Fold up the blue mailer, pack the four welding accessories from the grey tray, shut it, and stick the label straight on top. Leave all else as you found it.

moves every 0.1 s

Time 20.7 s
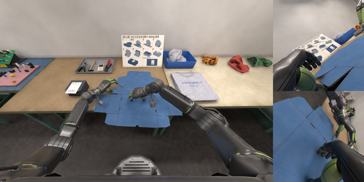C548 R506644351502596527400500506070t515504624i521589625m504590625r488590622l473591608e586603291 L460639383547567558458574448050t515485625i521421625m504420625r487420622l473418609e421619270 E500548

R501512499i500501500 Lt500500499
R502509499500500499500
hold
Ri501503500
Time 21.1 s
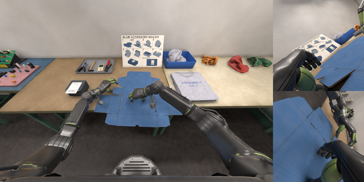C548 R505645352499596528400498506069t515504624i520587625m504590625r488590622l473591608e586604291 L460639383547567558458574448051t515486624i521421625m504420625r487420622l473418609e421619271 E500548

hold
Rt500500501i501504500 Lt500499500
L504495500499504502500
L509489500496510504500
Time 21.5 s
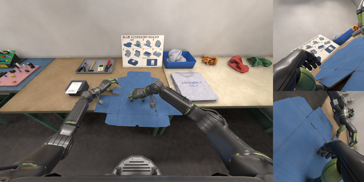C548 R505645352500596528400498506069t515505625i520587625m504590625r488590622l473591608e586604291 L461637383548568555454573449051t514487624i521421625m504420625r487420622l473418609e421619272 E500548

Rt500499500i502505500 L513486500493513506500
L515488500492513509500t501498500e487476523
Ri502506500 L516489501491512511500
L516490501490510511500
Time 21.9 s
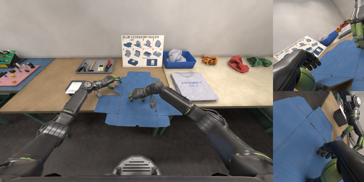C548 R505645352499596528400498506069t515504625i521587625m504590625r488590622l473591608e586604291 L468633383546581536436559451051t515486624i521421625m504420625r487420622l473418609e416609281 E500548

Ri501507500 L517491501490509512500t501498501
L518492501491508513500
Ri501507500 L520493501491507514500
Ri501508500 L521495501491506514500
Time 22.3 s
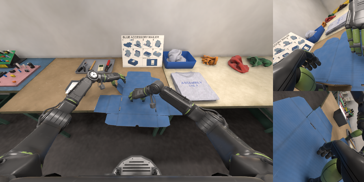C548 R505645352499596528400498506069t515505625i521588625m504590625r488590622l473591608e586604291 L475631383532593519420537452051t515486625i521421625m504420625r487420622l473418609e418599292 E500548

L523496501491506515500
L525499501492505515500
L527503501492504515500t501498499
L529508500493503515500t501497499
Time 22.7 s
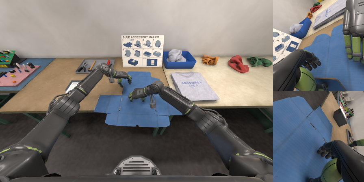C548 R505645352499596528400498506071t515504625i521591626m504590625r488590622l473591608e586604291 L485632383511599505411512455050t515486625i521421625m504420625r487420622l473418609e428590302 E500548

R502509498t500503500i500502500m500499500 L530512499494503514500
Rt500508500i500498500m500498500 L529518499495501511500
Ri500497500 L522516499496500507500
L511508499499500503500
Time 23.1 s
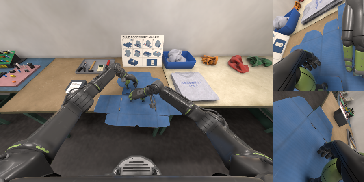C548 R505645352500596528400498506069t514506624i520592625m504588625r488590622l473591608e585604291 L495639382497600498410496457049t515485624i521421625m504420625r487420622l473418609e443585307 E500548

Rt501505500 Lt501499500
Rt501503500
Rt501502500i501497500m500501500 L498500500500500500500
Rt501501500
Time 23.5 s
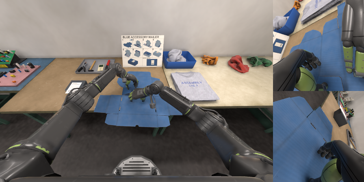C548 R505645352500596528400498506069t514505624i520591625m504588625r488590622l473591608e586604291 L495639382497600499410496457049t516484624i521421625m504420625r487420622l473418609e444585307 E500548

Lt500501500
Rt501501500 L495489500500499499500
Ri501499501 L485471500501496497500t499501500
Rt501500501 L476460497503492496500e457497494
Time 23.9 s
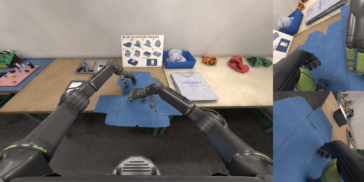C548 R505645352499596528400498506070t514505624i520591625m504589625r488590622l473591608e585604291 L491631382499600500412499453050t515485624i521421625m504420625r487420622l473418609e439585306 E500548

L471462491503488495500t499501500
L473470485503485495500
Rt501500500 L477479479503484495500
Rt501504500i501498500 L484489472504484495500
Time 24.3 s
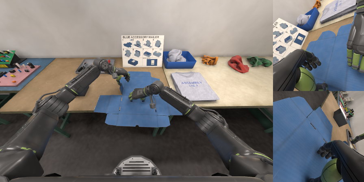C548 R505645352499596528400498506070t514505625i520590626m504589625r488590622l473591608e586604291 L480620375506600506425508435050t515486624i521421625m504420625r487420622l473418609e418586299 E500548

Rt501506500i500496500m500499500 L491499463504483495500
L495506457505484495500
Rt501504500i501497500 L497508456505484495500
Rt501503500 L499509455506484495500
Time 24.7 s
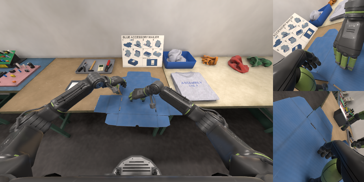C548 R505645352500596528400498506069t514505624i520591625m504588625r488590622l473591608e586604291 L478622358510598517444520419050t515486624i521421625m504420625r487420622l473418609e403594285 E500548

Rt501502500i501498500m500501500 L501509454507485495500
L504510452508488495500
Rt501501501 L509511449510490495500
Rt501501500 L512511447511491496500
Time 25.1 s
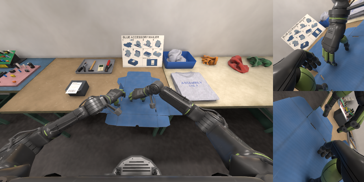C548 R505645352500596528400498506070t514505624i520591625m504589625r488590622l473591608e586604291 L480627337514594533462535415050t515486624i521421625m504420625r488420622l473418609e398605268 E500548

Ri501499501 L513512447511491496500
L513513448512491495500e509530448
L512515448513492495500e511525442
L511518450514494496500e511519437
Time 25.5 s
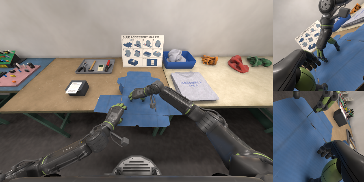C548 R505645352499596528400498506070t514505624i520591625m504589625r488590622l473591608e586604291 L485631315516585551476553419050t515486624i521421625m504420625r488420622l473418609e401617245 E500548

L510522453514496497500e510510436
Rt501500500 L508527464512497497500e508504449
L505533481508499498500e506501471
L503530501504500499500
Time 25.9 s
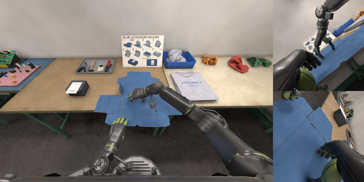C548 R505645352499596529400498506070t513505624i520591625m504589625r488590622l473591608e586604292 L487643304516575564482566427050t515486624i521421625m504420625r488420622l473418609e404620224 E500548

L502520519502500500500
L502507528
L501496528
L501485522
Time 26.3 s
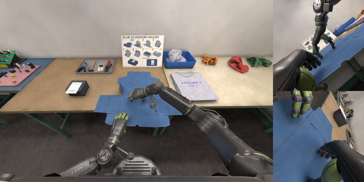C548 R505645352499596528400497506070t513505624i520591625m504589625r488590622l473591608e586604291 L488645314516574565482567428051t515486624i521421625m504420625r488420622l473418609e407622229 E500548

L500476515
L500472512500499500500t500495500i500502500m500501500r500506500l500506500e499500517
L500472516500498500500t501487500i500504500m500502500
L501475521499497500500t501479498i499508499m500504499
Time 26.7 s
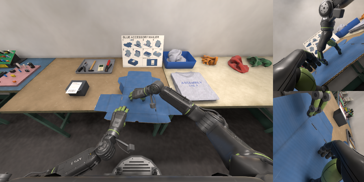C548 R506645353499596529400498506070t512505624i519591625m504589625r488590622l473591608e586604291 L488634320515575565483566427051t515489624i521424625m504422625r488425622l473424609e408622236 E500548

L502479526498495501500t502469495i499512498m500506499
L501484530496494501500t502473495m500505499
L500490532493493502500i500505499
L500496533490493502500t501488498i500503500m500505500r500506500l500506500e520503535
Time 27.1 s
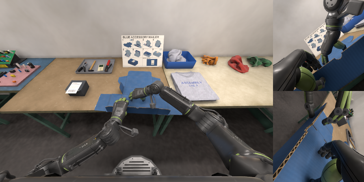C548 R505645353499596529400498506070t512505624i518591625m504589625r488590622l473591608e586604291 L488630331508581559489559420024t516470622i520434624m504427624r488426622l472424609e414625246 E500548

L499502533488493502500t499509502i501494502m500501501r500501500l500501500e520500535
L499504526490494501500t499512503e516499526
L499503513t498513502r500498500e508500512
Lt499508501i500498500
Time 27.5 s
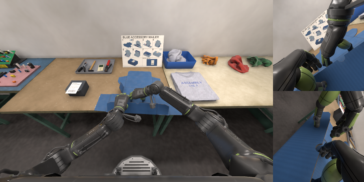C548 R505645352499596529400498506070t512505624i519592625m504589625r488590622l473591608e585604291 L488631339505587550493550414038t515481625i521428625m504428625r487427622l472425609e420625257 E500548

hold
Lt499502500
Lt499500500
Lt499499500
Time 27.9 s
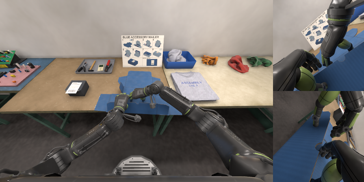C548 R505645353499596529400498506070t512505624i519592625m504589625r488590622l473591608e586604291 L488630339505587550494550414041t515484625i521428625m504428625r487427622l472425609e420625257 E500548

L498495504498503502500t499497500
L497482510495510503500
L496473515494514504500t500495500
L495472515494516504500t500493499
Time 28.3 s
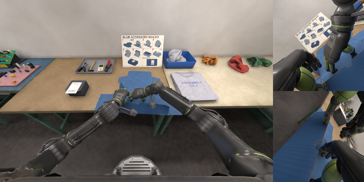C548 R505645352499596529400498506070t512505624i519591625m504589625r488590622l473591608e586604291 L487623343507590543478543412041t515484625i521428625m504428625r487427622l472425609e417620265 E500548

L493478514495517505500i500501500m500501500r500506500l500506500
L491487514496517506500t501490498i500504499m500502499r500501500l500501500
L489492513496517506500t501492498i500505499m500503499
L489494512496517506500t500501500i500499500m500499500
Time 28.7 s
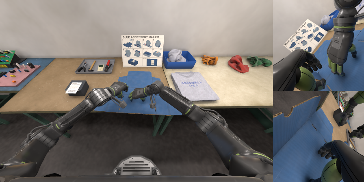C548 R505645352499596529400498506070t513505624i519591625m504589625r488590622l473591608e586604291 L483618349509594534453534419028t516474623i521432624m504430624r487429622l472427609e407609274 E500548

L489494512497517506500t500500501i500499500m500500501
L489494513497516506500t499504501i500497501m500498501
L489494513497516506500t500498500i500501500m500501500r500501500l500501500
L490495512497517506500t500501500i500498500m500501500
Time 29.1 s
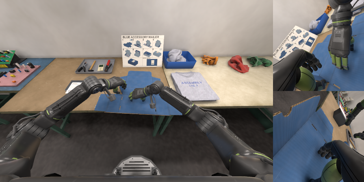C548 R505645352499596529400498506070t513505624i519591625m504589625r488590622l473591608e586604291 L479616354507596528431525432031t515476624i521430625m504429625r487429622l472427609e401598279 E500548

L490495512497517506500t500496500i500501500
L489495512497516506500t500501500i500499500m500499500r500501500
L491496513498517506500t500497500i500502500m500501500l500501500
L494498516499517506500t500501500
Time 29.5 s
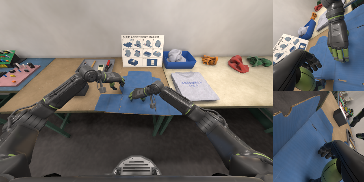C548 R505645352499596529400498506070t513505624i519591625m504589625r488590622l473591608e586604291 L474615360504597523414515451030t515474624i521430625m504430625r488430622l472428609e400590285 E500548

L498502518499517506500t500497500i500501500
L500506520500517506500t500502500
L502507522502517506500
L502507522502517506500
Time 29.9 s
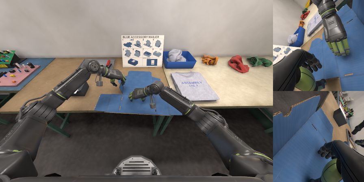C548 R505645352499596529400498506070t513505624i519591625m504589625r488590622l473591608e586604291 L474618369501597523404507475030t515475624i521431625m504431625r488430622l472428609e408587293 E500548

L502508521501517506500
L502510521501516506500
L502514517502513504500
L501520512502507502500
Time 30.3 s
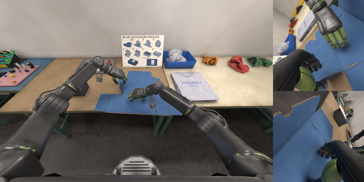C548 R505645352499596529400498506070t513505624i519591625m504589625r488590622l473591608e586604290 L475624377500597524400501496030t515476624i521431625m504431625r488430622l472428609e419584300 E500548

L500525509501503501500
L499528507
L500522504
L500511501
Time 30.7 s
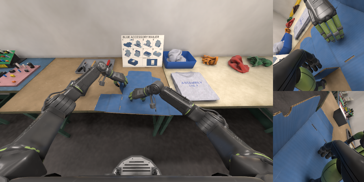C548 R505645352499596529400498506070t513505624i519591625m504589625r488590622l473591608e586604290 L475634380500597524400500497030t515476624i521431625m504431625r488430622l472428609e424587301 E500548

hold
hold
hold
Lt500496500i500503500m500505500r500505500l500505500
hold
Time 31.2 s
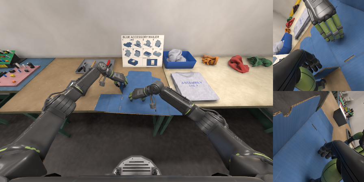C548 R505645352499596529400498506070t513505624i519591625m504589625r488590622l473591608e586604290 L475634380500597524400500497027t515474624i521432625m504433625r488432622l472431609e425587301 E500548

Li500504500m500505500r500505500l500505500
Lt500497500i500504500m500505500r500505500l500505500
Lt500497500m500505500r500505500l500505500
Lt500497500i500504500m500505500r500505500l500505500
